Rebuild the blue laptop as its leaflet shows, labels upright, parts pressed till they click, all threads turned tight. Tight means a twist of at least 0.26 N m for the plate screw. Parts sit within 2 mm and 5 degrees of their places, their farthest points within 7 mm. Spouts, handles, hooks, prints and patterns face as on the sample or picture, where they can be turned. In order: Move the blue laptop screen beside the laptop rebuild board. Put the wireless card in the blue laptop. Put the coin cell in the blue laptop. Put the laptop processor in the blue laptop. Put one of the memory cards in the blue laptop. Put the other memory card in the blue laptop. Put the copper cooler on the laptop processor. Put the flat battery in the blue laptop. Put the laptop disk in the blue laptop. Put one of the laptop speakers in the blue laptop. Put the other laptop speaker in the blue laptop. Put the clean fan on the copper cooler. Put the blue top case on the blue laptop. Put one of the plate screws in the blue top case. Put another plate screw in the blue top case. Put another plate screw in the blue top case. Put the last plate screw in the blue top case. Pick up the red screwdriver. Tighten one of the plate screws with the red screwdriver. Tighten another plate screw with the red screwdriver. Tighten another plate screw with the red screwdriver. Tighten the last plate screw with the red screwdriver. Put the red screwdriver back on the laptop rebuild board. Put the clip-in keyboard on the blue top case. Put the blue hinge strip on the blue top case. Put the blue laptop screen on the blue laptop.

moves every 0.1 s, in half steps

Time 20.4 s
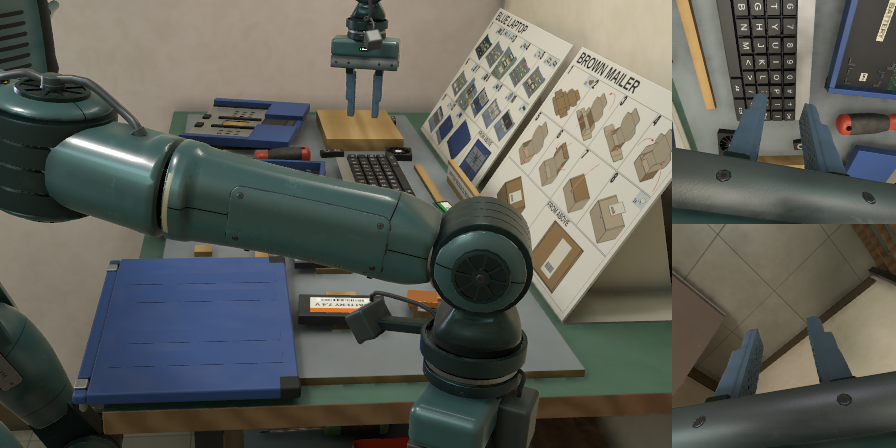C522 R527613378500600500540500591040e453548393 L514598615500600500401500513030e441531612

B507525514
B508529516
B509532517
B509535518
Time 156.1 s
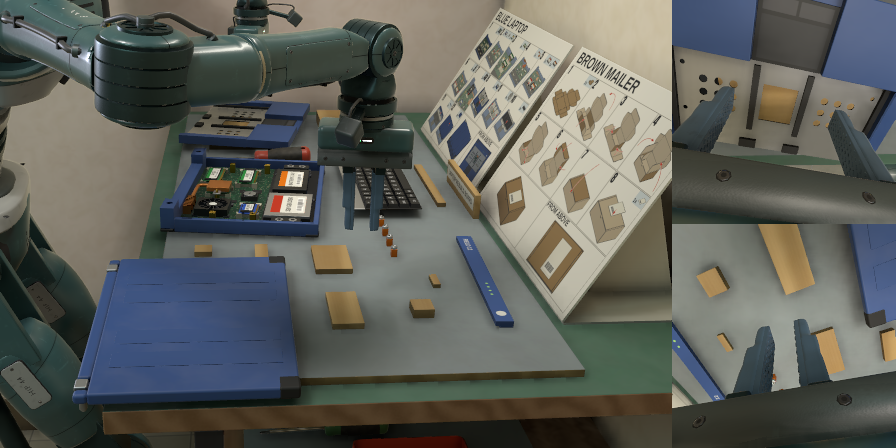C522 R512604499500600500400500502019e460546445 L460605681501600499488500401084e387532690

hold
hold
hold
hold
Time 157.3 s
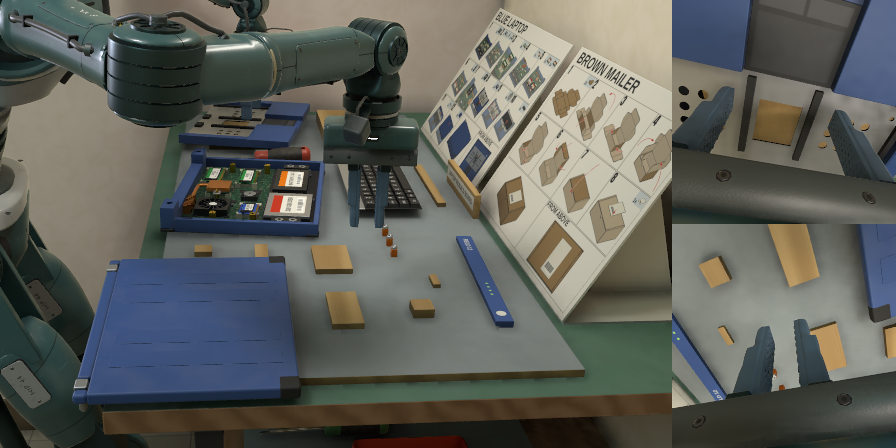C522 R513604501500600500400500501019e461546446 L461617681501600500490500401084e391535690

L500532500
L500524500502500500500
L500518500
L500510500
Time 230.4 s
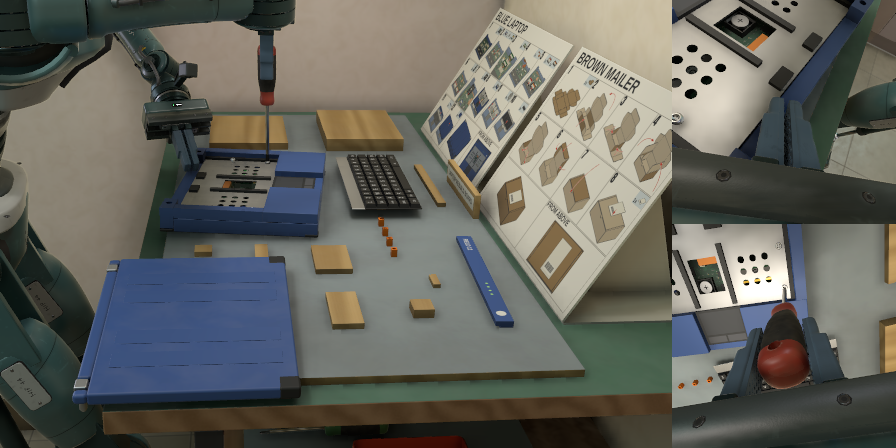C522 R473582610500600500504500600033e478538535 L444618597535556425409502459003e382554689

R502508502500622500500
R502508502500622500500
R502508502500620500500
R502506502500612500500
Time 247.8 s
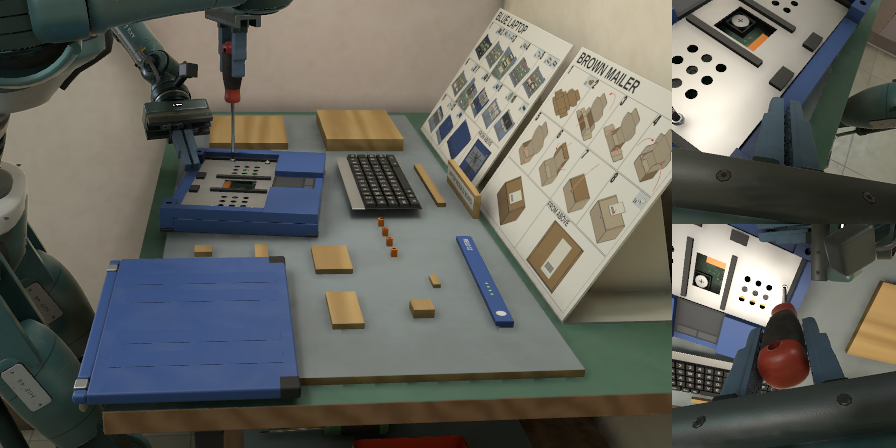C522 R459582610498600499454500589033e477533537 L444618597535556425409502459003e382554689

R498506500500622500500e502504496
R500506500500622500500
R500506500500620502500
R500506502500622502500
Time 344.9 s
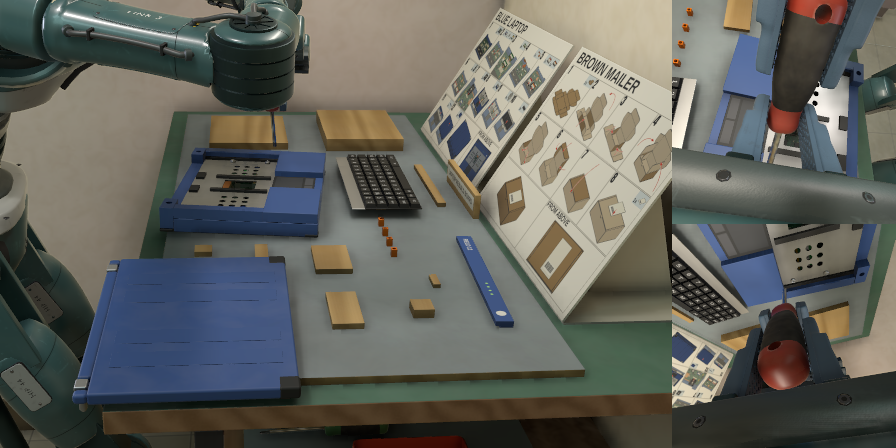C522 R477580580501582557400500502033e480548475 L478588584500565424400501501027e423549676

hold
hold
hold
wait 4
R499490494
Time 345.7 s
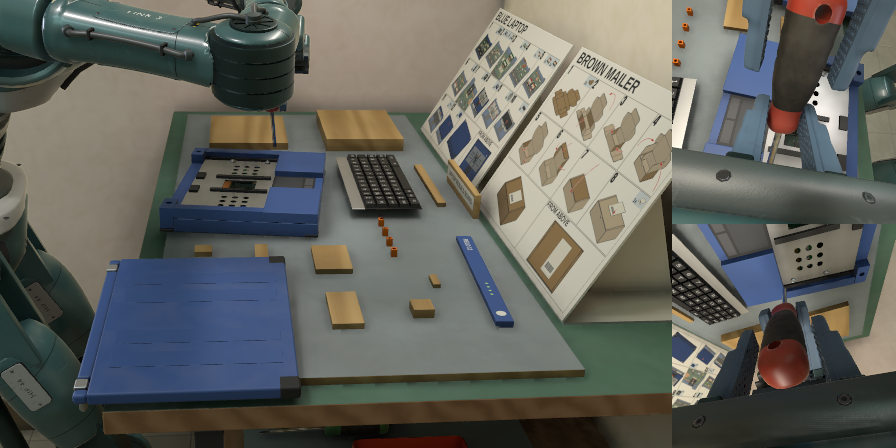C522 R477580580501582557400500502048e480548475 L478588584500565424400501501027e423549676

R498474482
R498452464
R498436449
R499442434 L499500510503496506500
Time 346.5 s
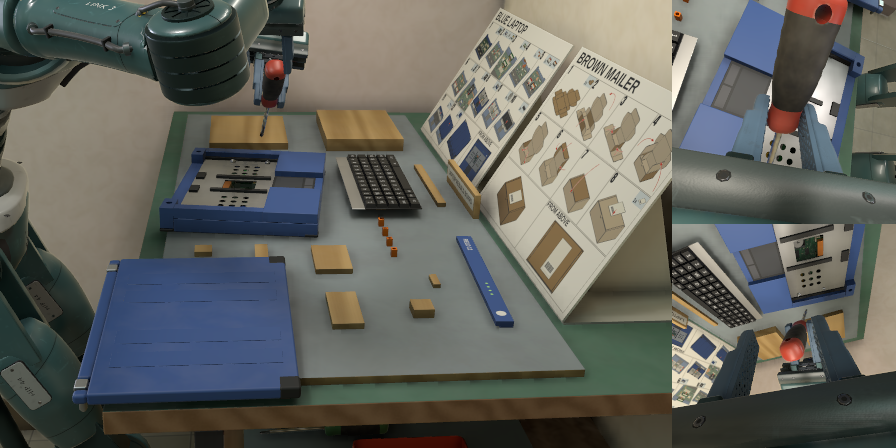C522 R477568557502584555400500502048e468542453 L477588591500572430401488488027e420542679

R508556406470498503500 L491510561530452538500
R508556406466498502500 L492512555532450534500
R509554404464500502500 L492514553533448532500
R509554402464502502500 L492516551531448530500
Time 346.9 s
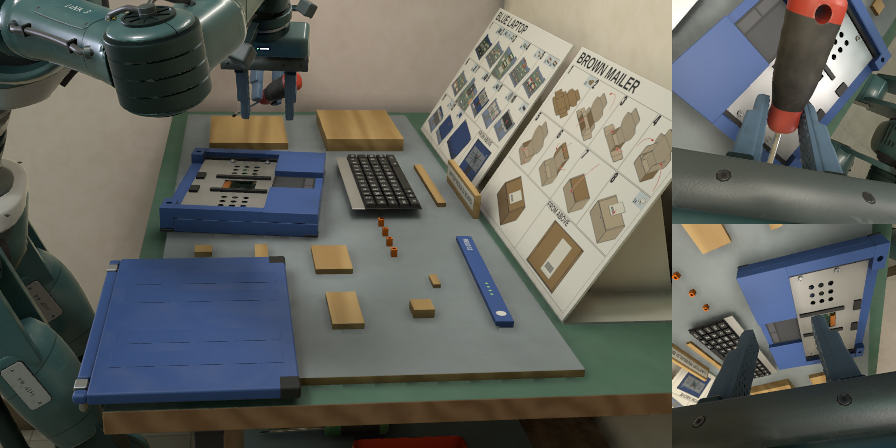C522 R480581534500595531400500501048e461543445 L475591605501587451422470445027e418535680

R509554404466500500500 L492520549531446526500
R508552406468500500500 L492522549532444524500
R508548410470500501500 L493524547532442520500
R507542422476500501500 L495528548530440515500
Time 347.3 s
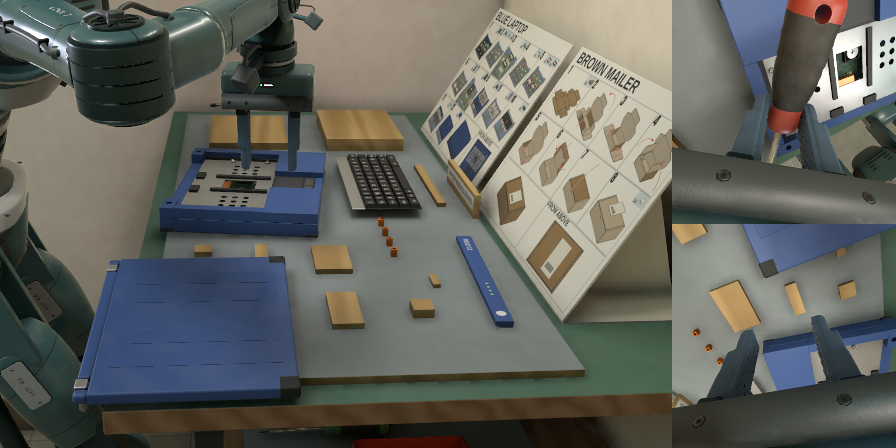C522 R482592514500600508400500502048e454544440 L473596615500596472457474413027e418530679

R506532442484500500500 L494532550531440512500e505480492
R504520464 L493540547531440510500e509484491
R502508484496500500500 L493548545532440506500e515490488
L494562538524452503500
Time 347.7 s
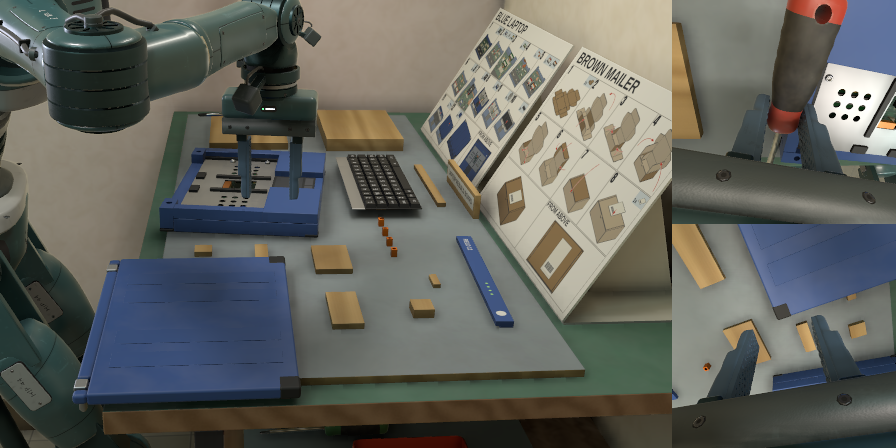C522 R482597505500600501400500501048e450545437 L471605625500600494501494400027e420527678

L497574526512476501500
L499576512
L500566504
L500550500
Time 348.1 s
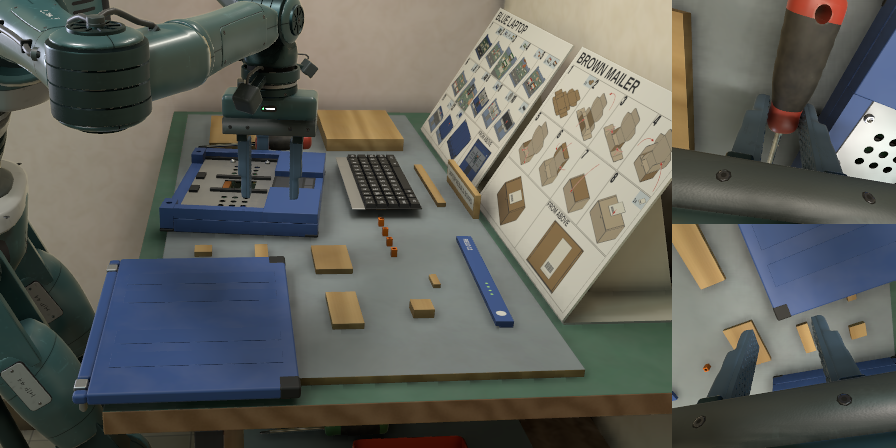C522 R482597505500600500400500501048e450545437 L471620629500600500511500401027e423533677

L500534500
L500520500
hold
hold
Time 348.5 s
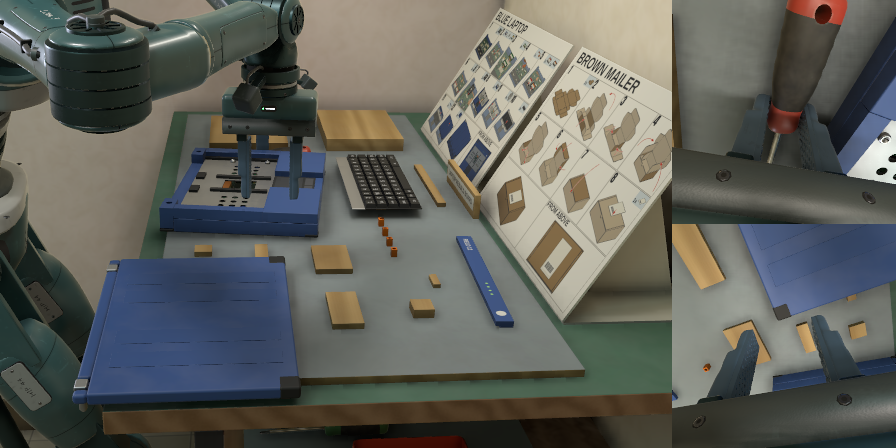C522 R482597505500600500400500501048e450545437 L471626629500600500511500401027e424536676

hold
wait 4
L500498500500498500512
hold
hold
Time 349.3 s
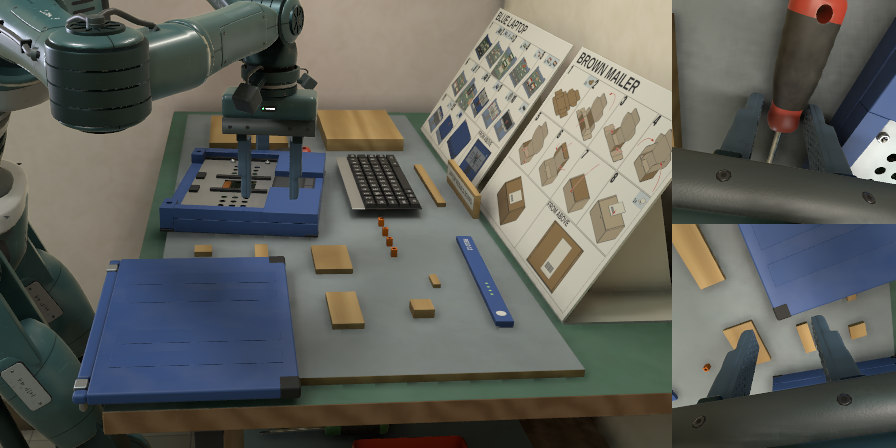C522 R482597505500600500400500501048e450545437 L471625629500600500512500401039e424536676

hold
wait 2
L500486500
L500464500
L509438495500510500500
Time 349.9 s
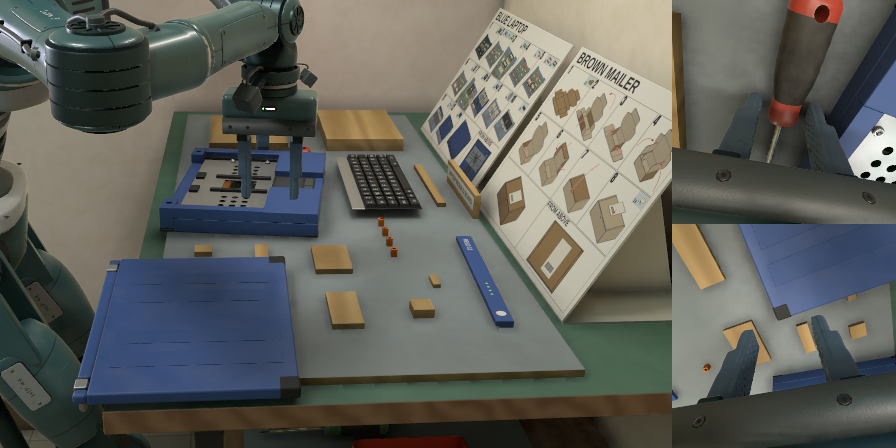C522 R482597505500600500400500501048e450545437 L471622629500600500512500401039e423534677

L522420486500526500500e505458491
L545428473500544500540
L567458459500560500540
L580484453500570500540
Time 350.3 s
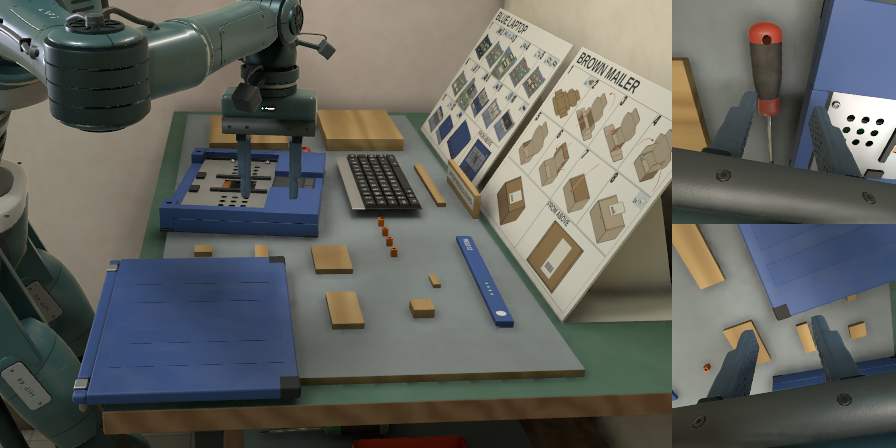C522 R482597505500600500400500501048e450545437 L480608624500600500482500402052e428528672

L582496455500572500540
L577498456500574500540
L575498456500576498532
L578498454500576498500
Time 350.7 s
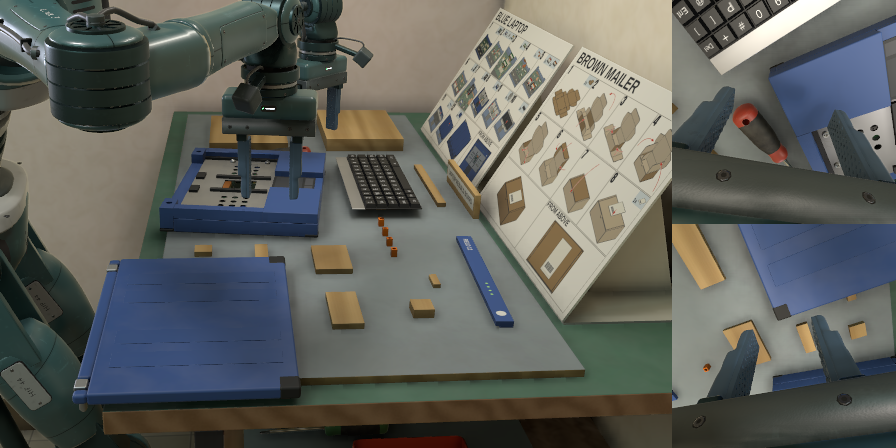C522 R482597505500600500400500501048e450545437 L497607614500600500434500425088e441532659

L577500456500574500500
L580500455500572500500
L584498453500570498500
L577498456500558498500
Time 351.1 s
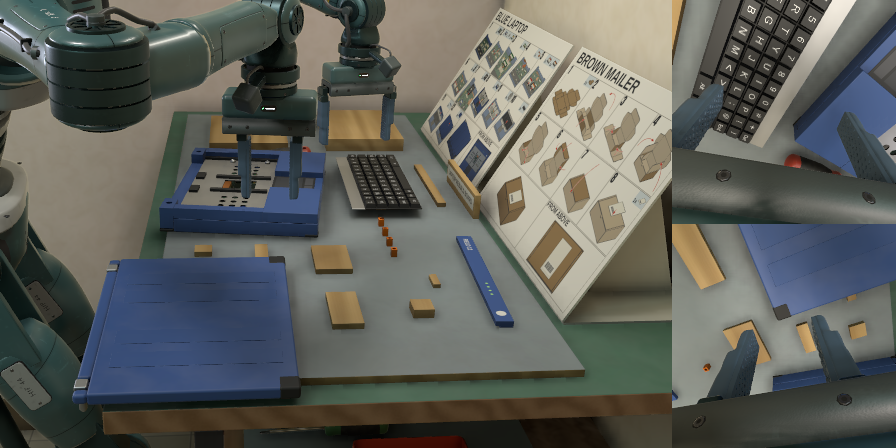C522 R482597505500600500400500501048e450545437 L514607605500600500405500469102e451537642

L560498464498542498500
L538500480500524498500
L517500494500510498500
hold
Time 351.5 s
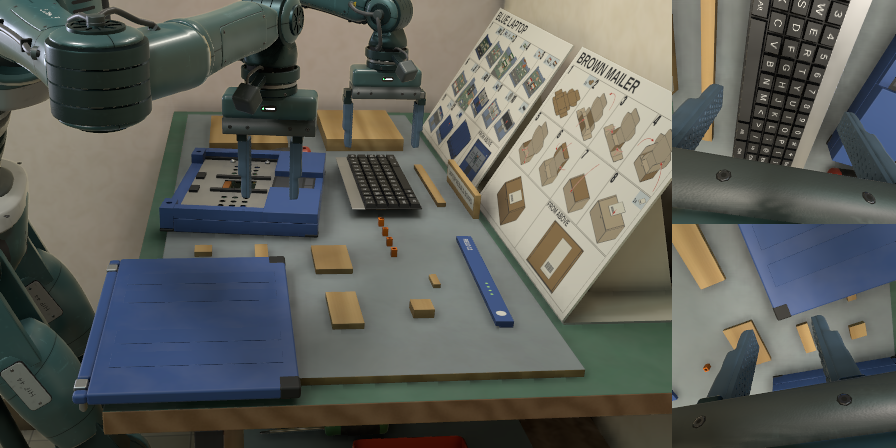C522 R482597505500600500400500501048e450545437 L523607599500600499401500490102e455540629

hold
L502500500
hold
L500500500
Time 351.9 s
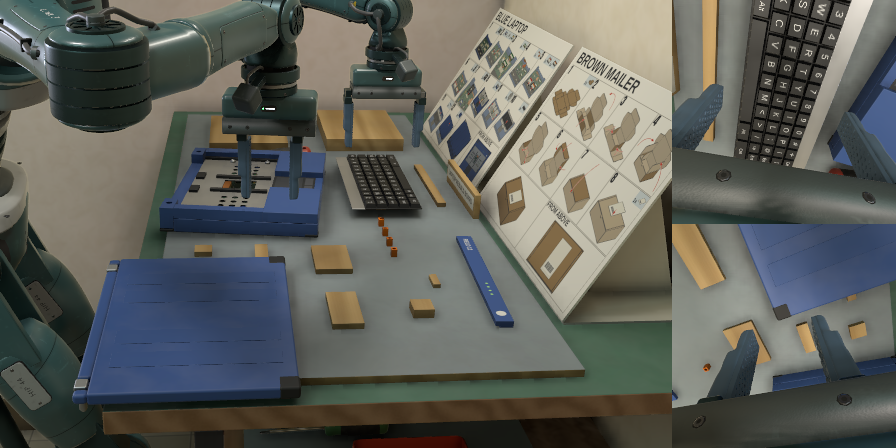C522 R482597505500600500400500501048e450545437 L523607600500600499401500490102e455540629

hold
L500502500
L502514500
L502530500
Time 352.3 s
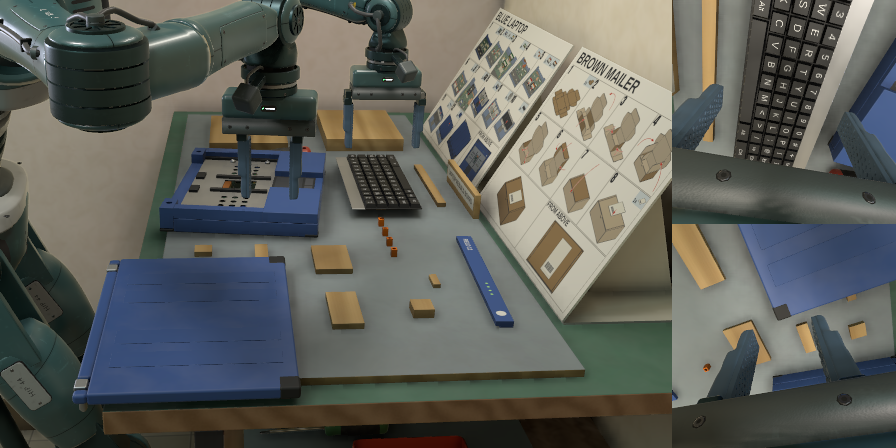C522 R482597505500600500400500501048e450545437 L523608600500600499401500490102e455541629

L502542500
L502546500
L502544500
L500540500
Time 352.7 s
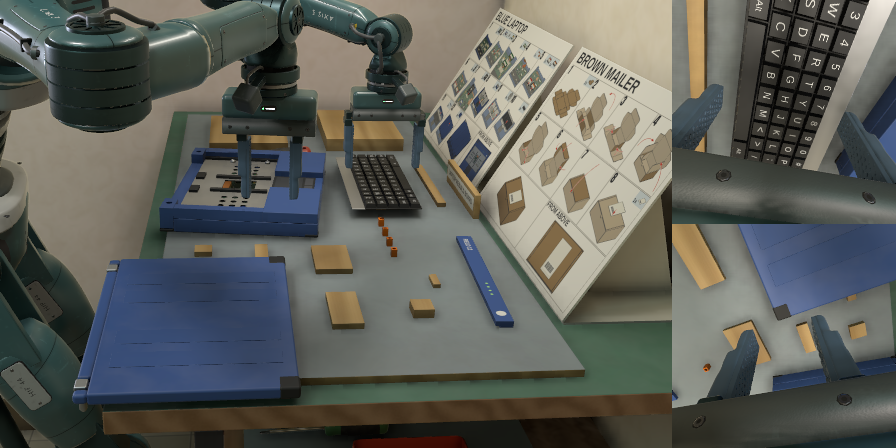C522 R482597505500600500400500501048e450545437 L524617600500600499401500490102e455546627

L500530500
L500520500
L500510500
hold
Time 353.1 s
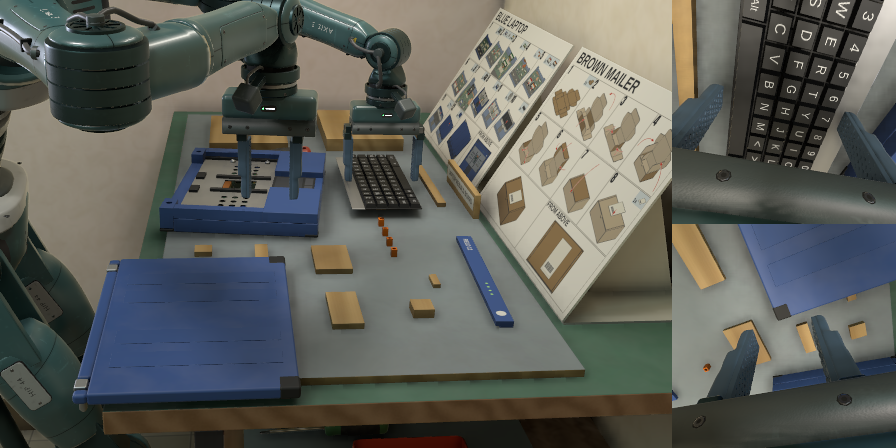C522 R482597505500600500400500501048e450545437 L523622600500600499401500490102e455549626

hold
L500500500500500500471
hold
hold
hold
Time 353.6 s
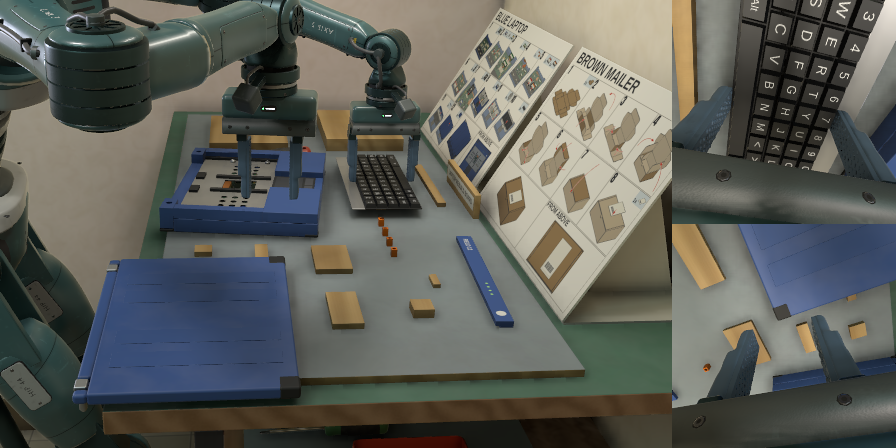C522 R482597505500600500400500501048e450545437 L524622600500600499401500490086e455549626

hold
hold
hold
hold
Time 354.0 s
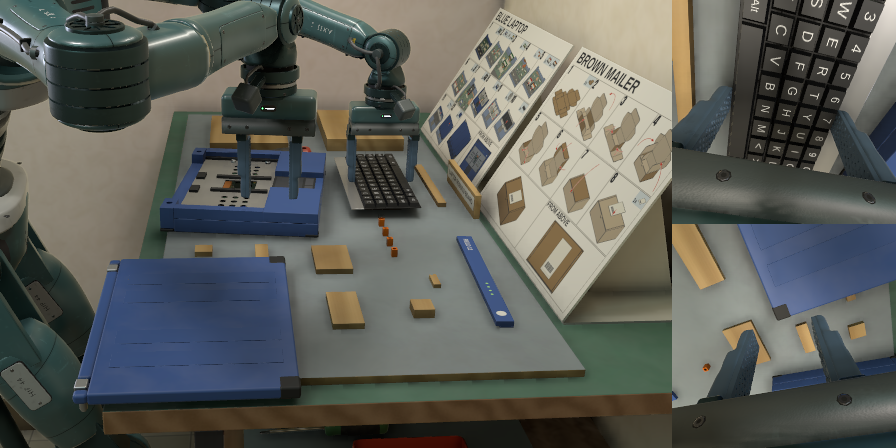C522 R482597505500600500400500501048e450545437 L523622600501600500401501490088e455549626

hold
hold
hold
L500476498
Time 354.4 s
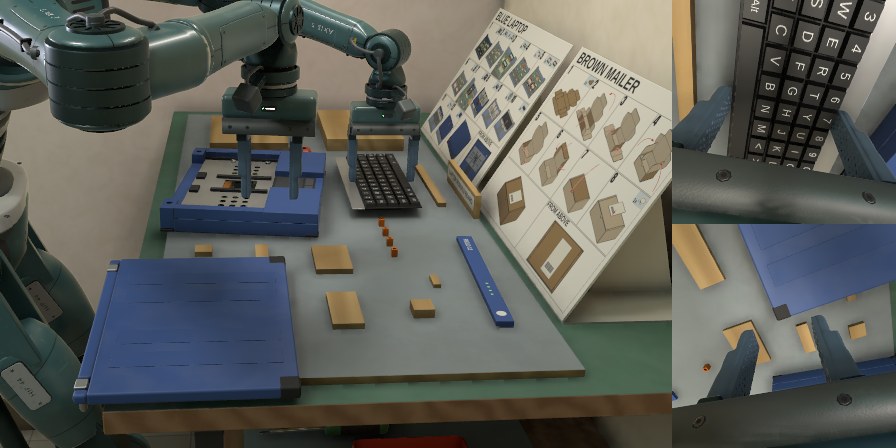C522 R482597505500600500400500501048e450545437 L523622600500600499401500490088e455549626

L498450498
L490428497
L478424496500502502500
L453446487e489450547
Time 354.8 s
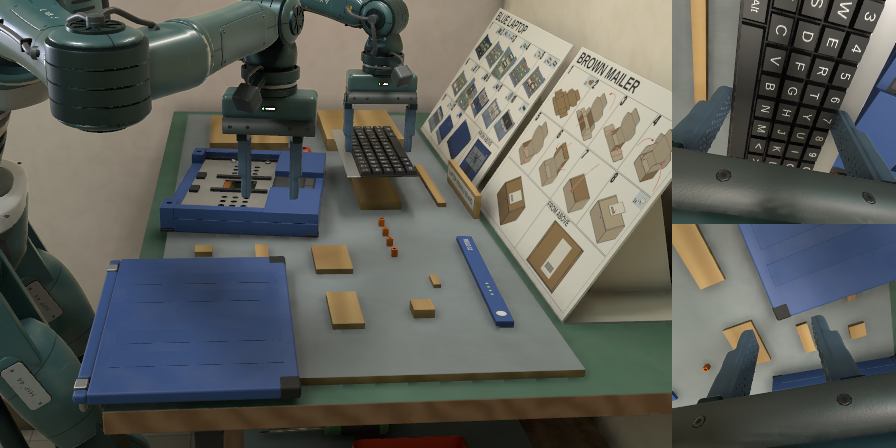C522 R482597505500600500400500501048e450545437 L520607599500600499400500491088e455541631

L430474478500504500500
L417492473500506500500
L415498472500506502500
L413500472500506502500
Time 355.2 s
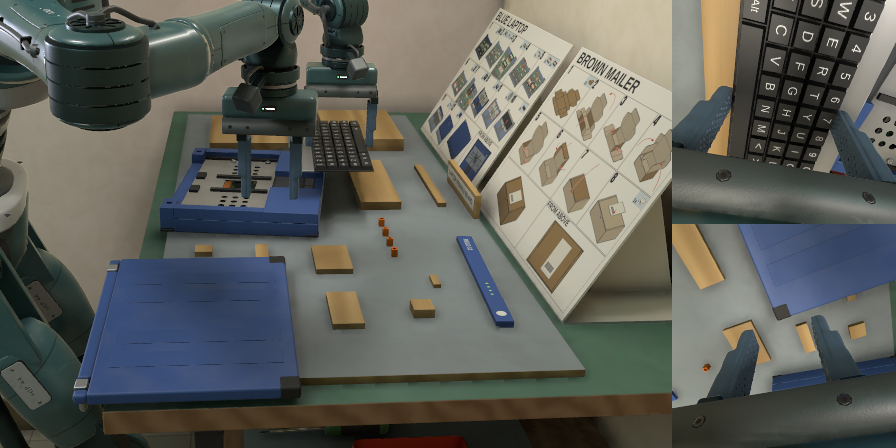C522 R482597505500600500400500501048e450544437 L503605592500600500400500495088e451534642

L415500472500506502500
L415500472500506502500
L415500472500506500500e488482519
L415502472500506500500e490482513
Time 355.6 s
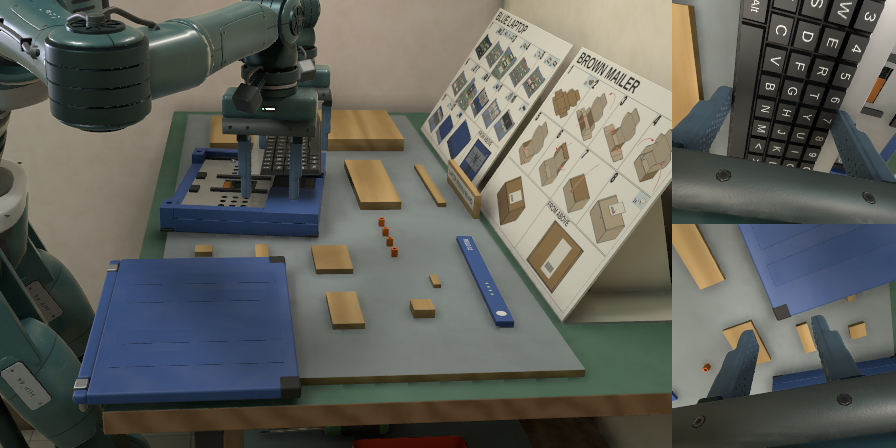C522 R482597505500600500400500501048e450545437 L485605586501600499400501499088e448530648

L415502472500504502500e493486509
L419512473500504502500
L430524476500504500500
L455538485
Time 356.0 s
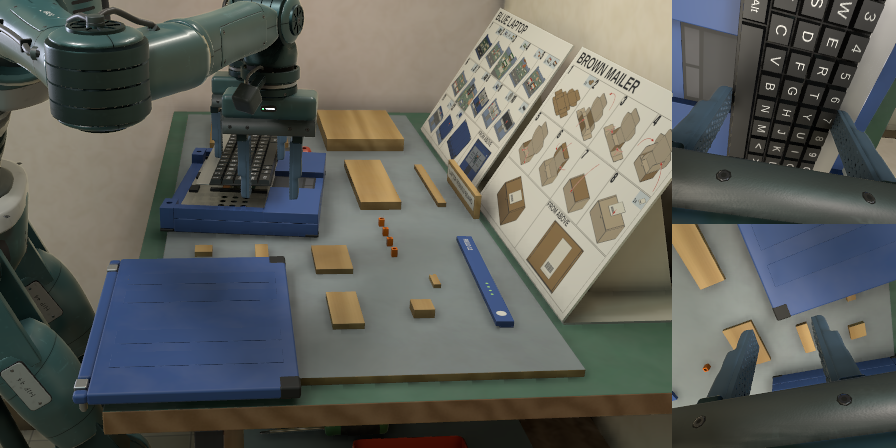C522 R482597505500600500400500501048e450545437 L469609581501600499400501502088e447529649

L483542494500502502500
L498530500
hold
hold
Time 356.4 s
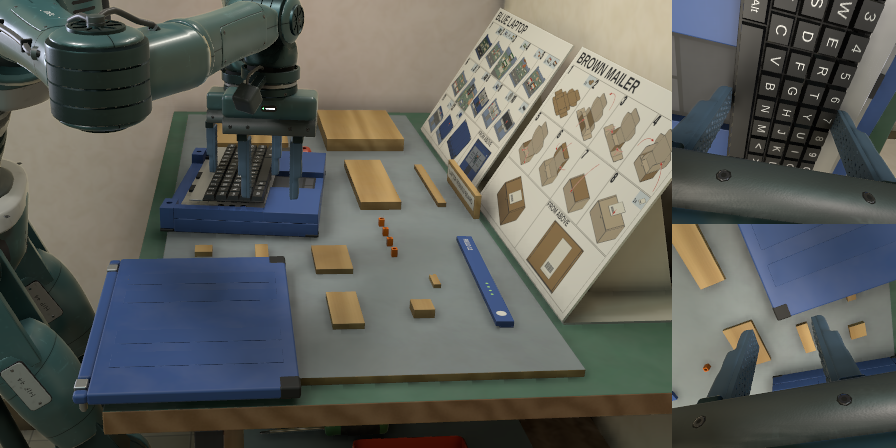C522 R482597505500600500400500501048e450545437 L468614580500600499400500503088e448532648

hold
L500500498498500500500
L498502496494500499500
L496504498494500501500
L498506500496500502500
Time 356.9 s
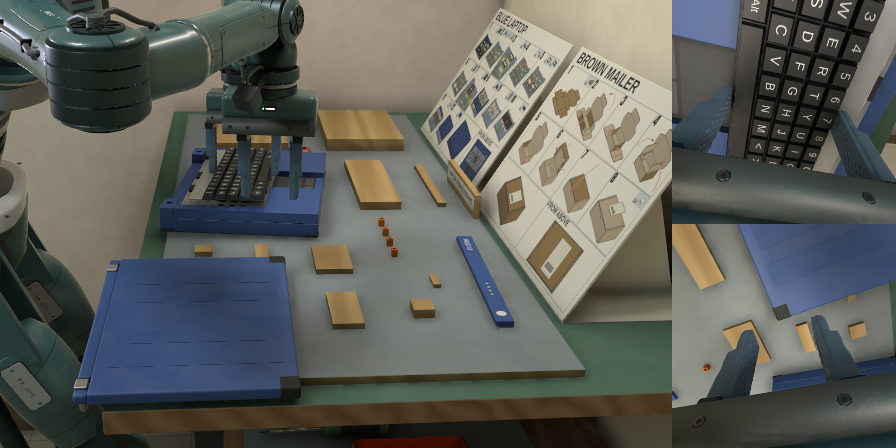C522 R482597505500600500400500501048e450545437 L468614580500600496400500503088e447533649

L500508500
L500508502
L500506504
L502502504
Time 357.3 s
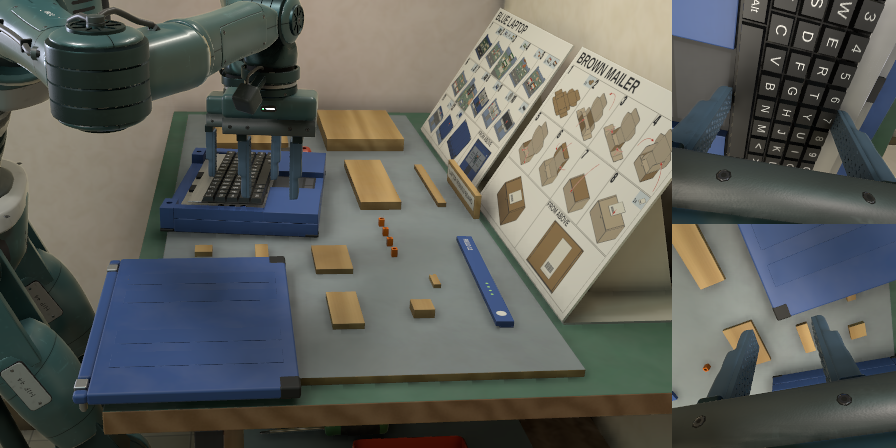C522 R482597505500600500400500501048e450545437 L468616580499600496400500503088e447534650

L502502502
L502504500504500500500
L502506500506500499500
L502504498506500499500
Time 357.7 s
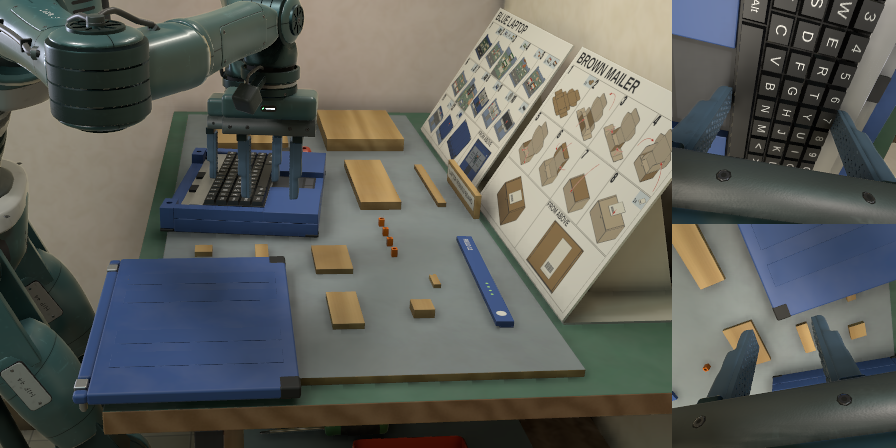C522 R482597505500600500400500501048e450545437 L468617580499600498400500503088e448535648

hold
hold
hold
hold
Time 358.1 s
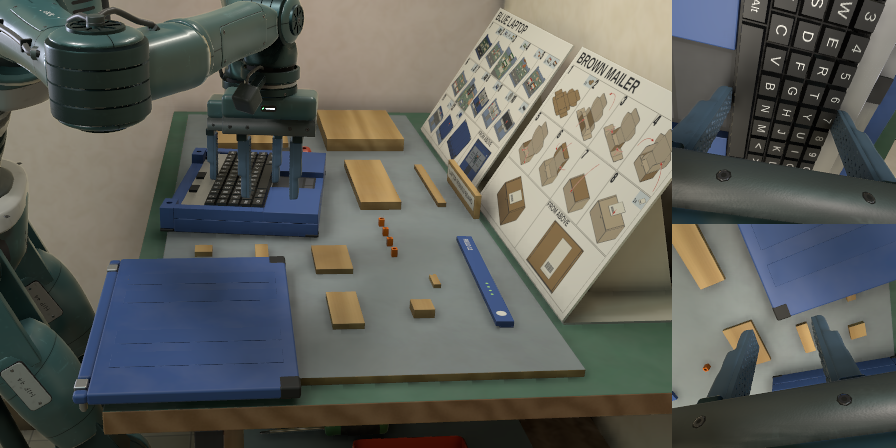C522 R482597505500600500400500501048e450545437 L468617580500600499400500503088e448534647

hold
L502500500
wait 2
L500502500
L498502500
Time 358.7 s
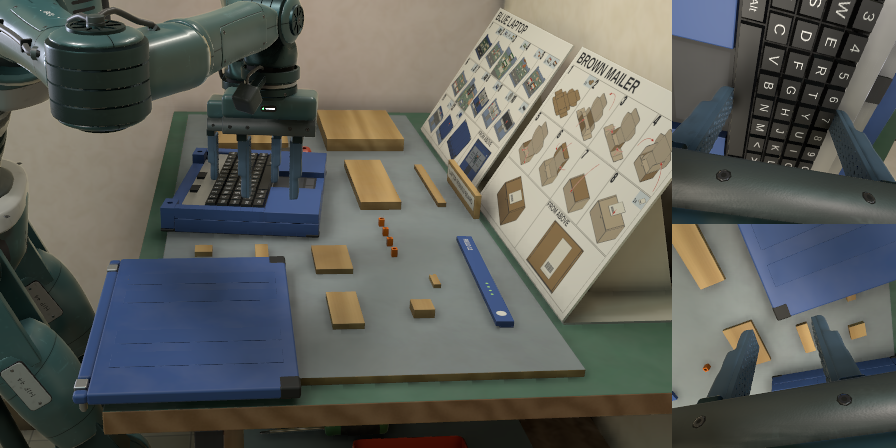C522 R482597505500600500400500501048e450545437 L468617580500600499400500503085e448535647

L498504500
L498504498
L500508498
L500514500
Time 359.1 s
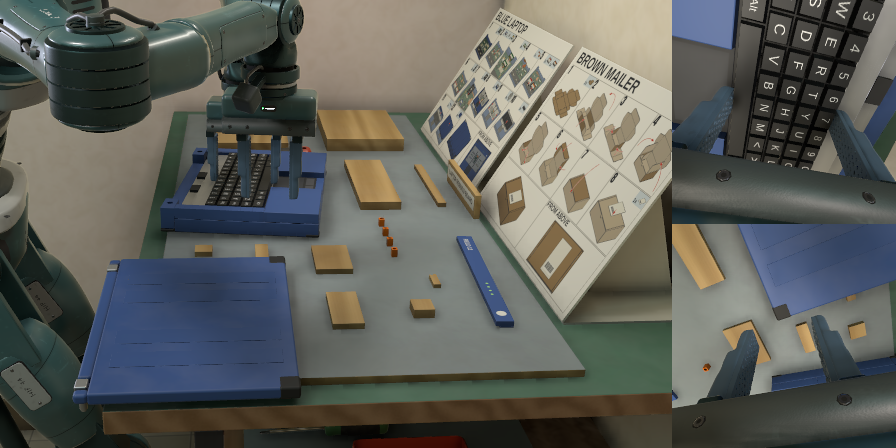C522 R482597505500600500400500501048e450545437 L468618580500600500400500503085e448535647

L498518498
L498522498
L498528498
L498534498
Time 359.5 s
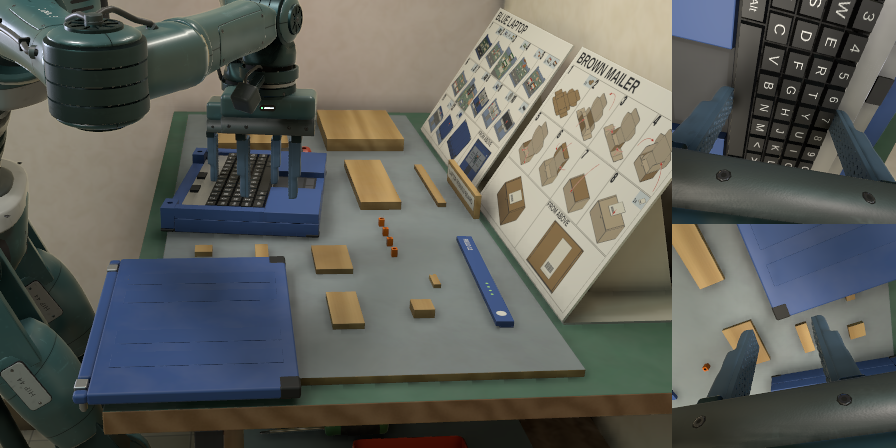C522 R482597505500600500400500501048e450545437 L468618580500600500400500503085e448535647

hold
hold
L498522498
L500510498
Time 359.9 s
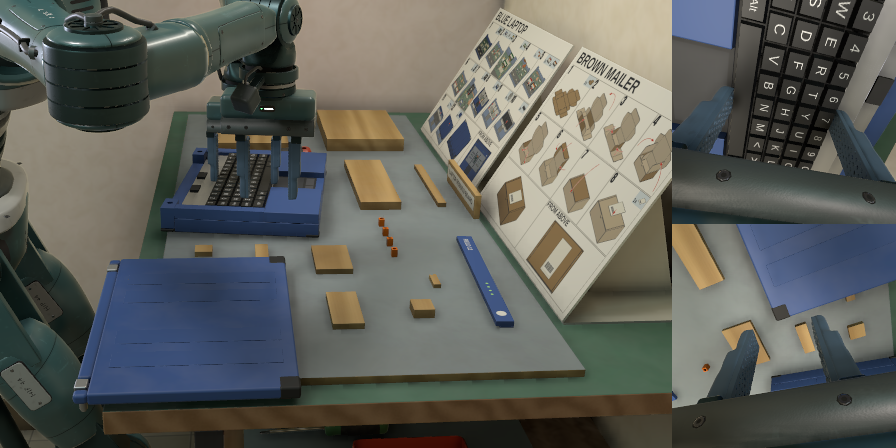C522 R482597505500600500400500501048e450545437 L468618580500600500400500503085e448535647

L500502498
L500498498
hold
hold
R524504503500500500486 L500500498500500502511
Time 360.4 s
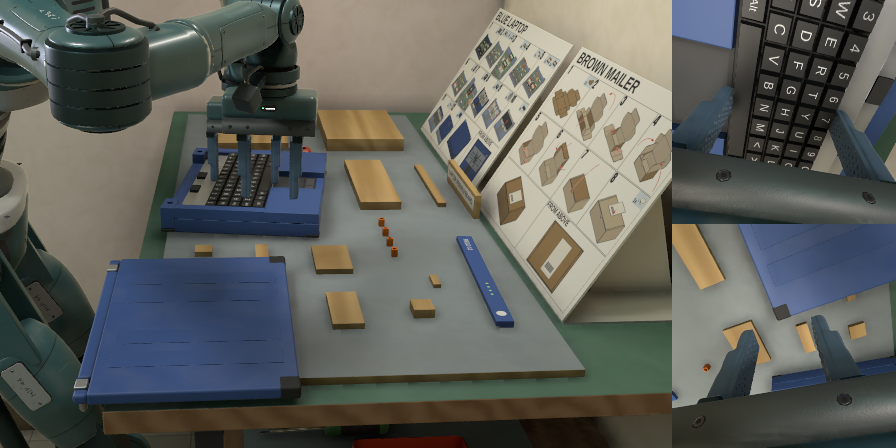C522 R482597505500600500400500501048e450545437 L468618580500600500400500503085e448535647

R552508504e526498517
R580514507500498500500 Le500494500
R600516509 L500498500
R608518510500496500500 L500478500
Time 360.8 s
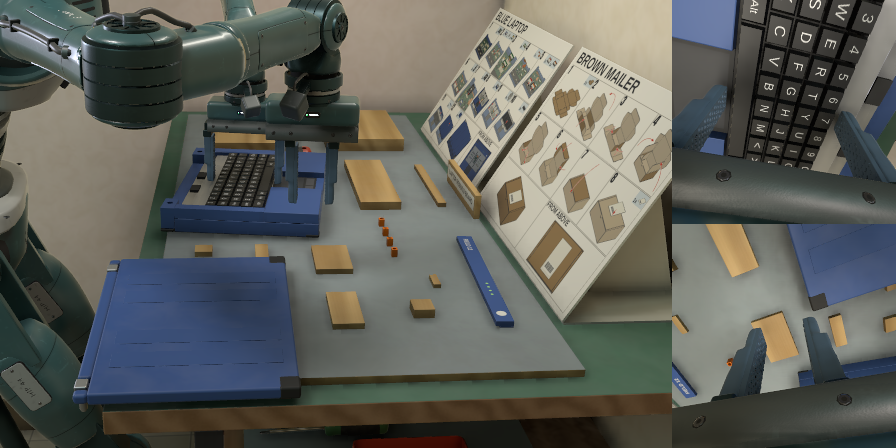C522 R498599507500600500400500501034e458545443 L468617580500600499400500503096e448534647

R610518508500496500500 L501454506
R610518508500496498500 L507438531
R610518510500496498500 L516440558
R610518510500496498500 L523460583
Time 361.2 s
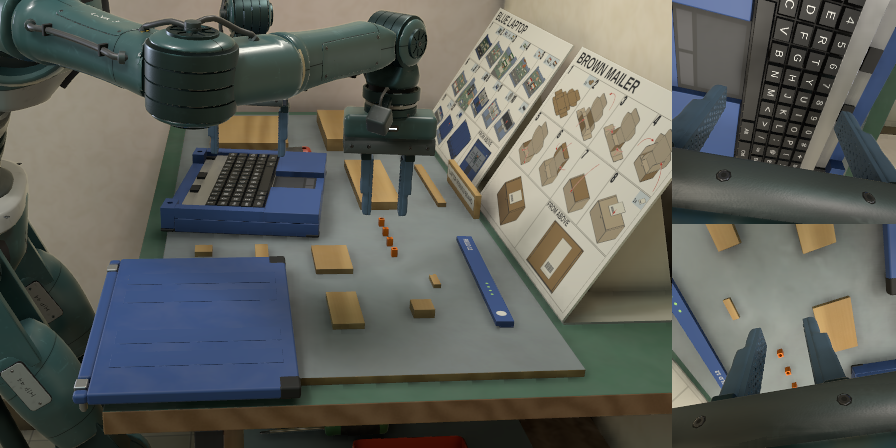C522 R521603509499600500400499498034e469548455 L470606586500600499400500503096e444528653

R612518510500496498500 L529484600
R610518510500496498500 L530494606500500500500
R604516510498496498500 L530494608e449498557
R582512505 L530496608e450498551
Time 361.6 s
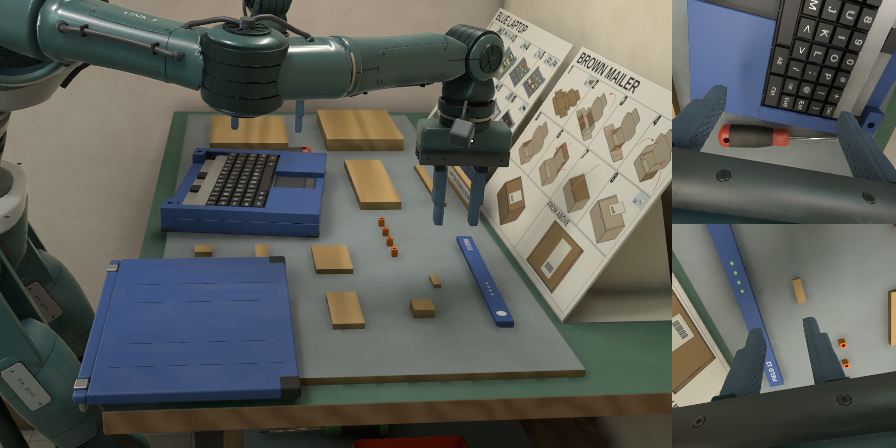C522 R544607511499600500400499495034e480549473 L476603609500600499400500503096e433528667

R558510504 L530496606e453500543
R532506502 L528496606500500500500
L530494606
L531494604
